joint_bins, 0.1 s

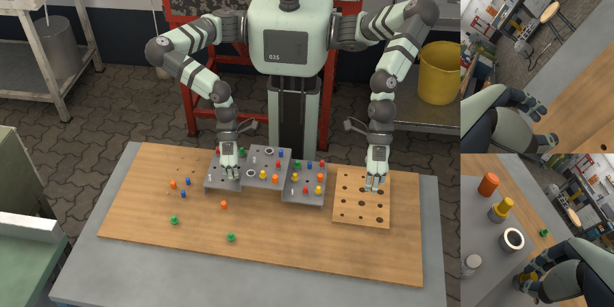R joints 104 33 64 115 54 31 -23, 498 -102 937, 1 3 -100, 99 17 2, 6, tips 12 28 105, 20 47 105, 5 46 104, -8 35 50. L joints 142 37 24 101 34 -1 -28, 569 301 1055, 0 -1 -100, -100 -9 0, 26, tips 12 -19 104, 20 -58 105, 5 -59 105, -8 -34 55. Torso joints 772. Base. Camera 1514 213 2103, -67 -21 -71, -23 97 -7

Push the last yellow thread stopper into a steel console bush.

128 128 128 128 128 128 128 0 128 128 128 128 128 128 128 128 128 128 128 128 128 128 128 128 128 128 128 84 128 128 128 128 128 128 128 128 128 128 128 128 128 128 128 128
